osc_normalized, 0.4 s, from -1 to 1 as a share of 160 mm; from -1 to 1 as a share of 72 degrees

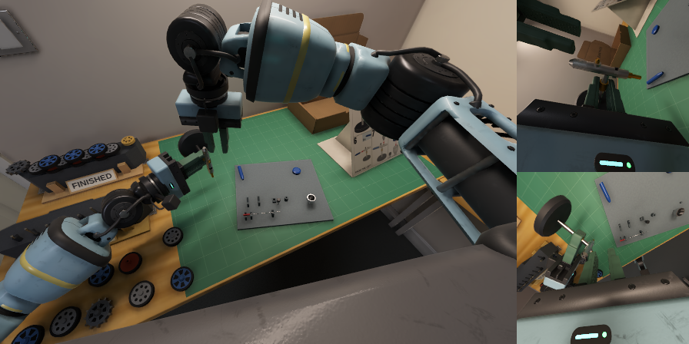R 508 9 1042, 3 3 -100, -23 -97 -4, 19. L 547 53 978, 56 -83 -1, -4 -2 -100, 13. Base. Head -11 50. Camera 172 -15 1344, 62 -13 -77, -20 -98 0

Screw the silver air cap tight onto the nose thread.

[-0.147, -0.428, -0.322, 0.024, -0.072, 0.265, 0.65, 0.009, -0.017, -0.017, -0.106, 0.260, -0.001, 0.99, 0.000, 0.000, 0.000, 0.000, 0.000]
